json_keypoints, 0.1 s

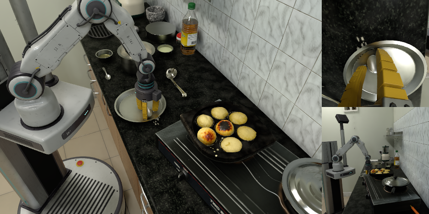R 376 239 12, 0 0 -100, -73 -69 0, 48. Camera 707 -460 758, -26 68 -68, 93 36 1
{"arm": {"points": [376.6, 239.8, 131.6, 401.1, 262.7, 11.4, 351.6, 216.0, 11.7]}}

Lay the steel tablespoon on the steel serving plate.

{"arm": {"points": [376.8, 239.7, 141.2, 401.1, 262.3, 21.1, 352.5, 216.4, 21.3]}}
